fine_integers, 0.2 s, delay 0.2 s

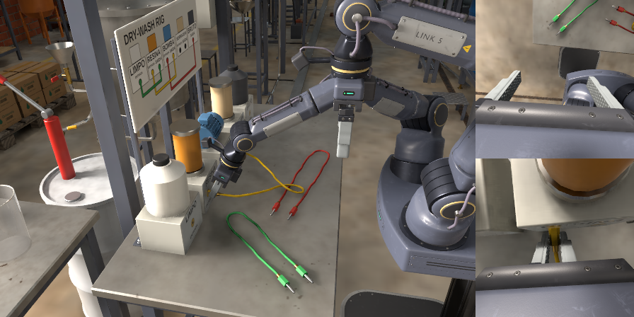R 664 62 903, 45 -1 -89, -2 -100 0, 16. L 306 324 1259, 0 0 -100, 0 -100 0, 110. Base. Camera 329 1026 1623, 22 -83 -51, -97 -23 -5
66438,6242,90262,30530,-327,7242,1609,30582,32368,125946,31403,2,-1,11000,0,0,0

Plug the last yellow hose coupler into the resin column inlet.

66657,6172,90200,30469,-346,7640,3046,30870,32374,125879,31411,1,-14,11000,81,2,-3
